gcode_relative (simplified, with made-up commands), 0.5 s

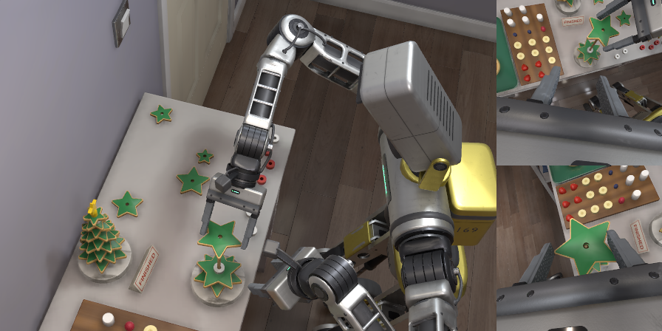R 451 115 241, 23 63 -74, 94 -34 0, 80. L 375 258 359, 43 -38 -82, -66 -75 0, 55. Base. Camera 483 806 1564, -5 -55 -84, -100 0 6

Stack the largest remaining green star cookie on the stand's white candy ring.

T1 G91 G1 X-0.2 Y0.1 Z-77.1 A0.0 B0.0 C0.0 S78.2
